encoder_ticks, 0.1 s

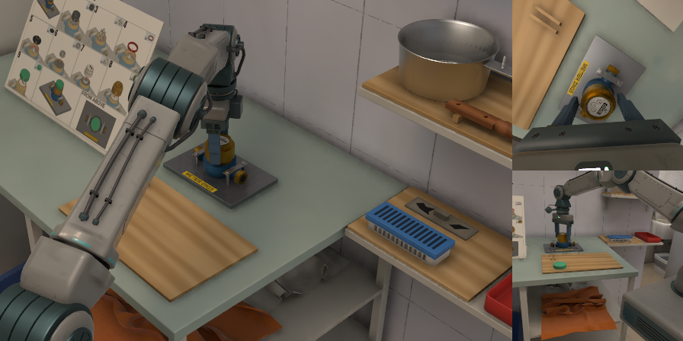R joints -3 59 23 53 -21 72 -89, 725 150 869, 0 -1 -100, 93 36 0, 72. Torso joints 457. Base. Camera -466 -603 1786, 72 40 -57, 50 -87 2
2014,2722,2313,2649,1805,2862,1040,72,457,0,0,2048

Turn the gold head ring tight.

2033,2732,2360,2645,1766,2873,802,72,457,0,0,2048
